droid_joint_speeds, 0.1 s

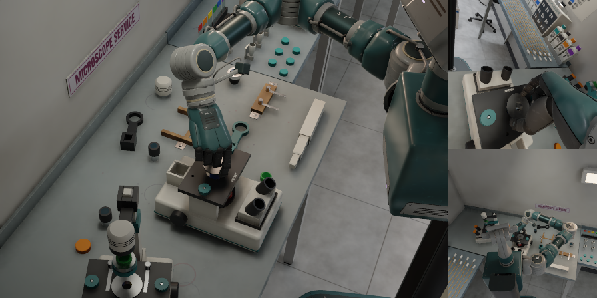R joints 87 45 -88 104 123 -72 -64, 435 -42 159, -2 3 -100, -45 89 4, 32, tips 15 12 124, 15 74 125, 6 45 63, -10 42 56, -22 42 51. Torso joints 637. Base. Camera 385 862 1186, 3 -68 -73, -99 -9 5

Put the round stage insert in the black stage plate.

[0.01, 0.00, 0.01, 0.00, 0.01, -0.01, 0.00, 0.83, 0.000, 0.000, 0.000, 0.000, 0.000, 0.000, 0.000, 0.000, 0.000, 0.000, 0.000, 0.000, 0.000, 0.000, 0.000, -0.005, 0.000, 0.000, 0.00]
